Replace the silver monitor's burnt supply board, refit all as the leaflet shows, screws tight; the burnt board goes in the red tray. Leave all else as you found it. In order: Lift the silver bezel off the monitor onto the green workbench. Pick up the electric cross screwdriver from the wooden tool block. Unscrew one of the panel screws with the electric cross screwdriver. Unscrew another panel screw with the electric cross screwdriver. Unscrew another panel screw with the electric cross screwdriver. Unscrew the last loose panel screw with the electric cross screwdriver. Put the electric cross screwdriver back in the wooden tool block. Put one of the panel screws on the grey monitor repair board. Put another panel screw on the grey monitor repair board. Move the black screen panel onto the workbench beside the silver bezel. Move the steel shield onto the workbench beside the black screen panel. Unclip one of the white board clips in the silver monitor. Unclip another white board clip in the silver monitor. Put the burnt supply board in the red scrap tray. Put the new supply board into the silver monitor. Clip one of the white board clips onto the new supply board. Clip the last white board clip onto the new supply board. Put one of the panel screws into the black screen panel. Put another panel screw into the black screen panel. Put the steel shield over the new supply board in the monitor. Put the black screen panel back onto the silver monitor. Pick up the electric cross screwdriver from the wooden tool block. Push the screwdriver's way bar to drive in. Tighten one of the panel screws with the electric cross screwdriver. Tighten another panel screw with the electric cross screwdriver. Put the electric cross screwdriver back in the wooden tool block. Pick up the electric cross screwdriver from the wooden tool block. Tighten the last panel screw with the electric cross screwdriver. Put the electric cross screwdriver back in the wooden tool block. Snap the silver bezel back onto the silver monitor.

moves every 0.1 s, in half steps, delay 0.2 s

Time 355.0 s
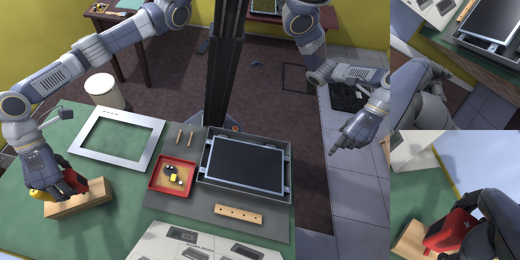C560 R413634283500600500538500408058t515510624i524583625m507583626r490540566l479539559e417601379 L626648326500600500561500580072t515513623i515394624m506456575r490460566l479461560e635642405

Rt500504500i500495500m500495500
Rt500504500i500495500m500495500
R501500502t500504500i500495500m500495500
Rt500504500i500495500m500495500
Rt501500500i499500500m499500500
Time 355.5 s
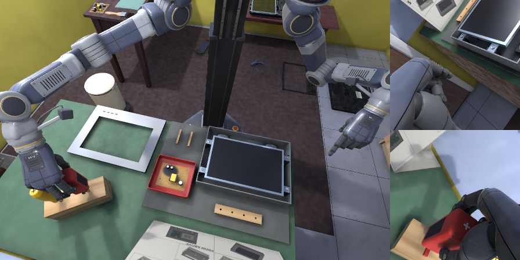C560 R413634283500600500538500408043t515517624i524575625m507575625r490540566l479539559e417601379 L626648326500600500561500580072t515513623i515394624m506456575r490460566l479461560e635642405

Rt501514498i499494499m499494498r500501498l500500499
Rt502530492i498487497m499487496r500500497l500500497
Rt504540485i498480494m500481492r500500497
Rt504538486r500500497l501500497
Rt504539485i498478493m499479492r500500497
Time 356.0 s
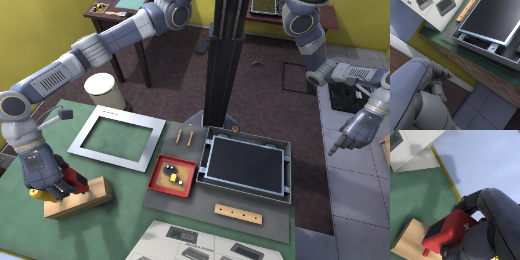C560 R413634283500600500538500408036t515521624i523572625m506572625r490540564l479539557e417601379 L626648326500600500561500580072t515513623i515394624m506456575r490460566l479461560e635642405

Ri498478494r500500497l501501498
Rr500500497l500500498
hold
R501496502r500501497l500500498
R501470502
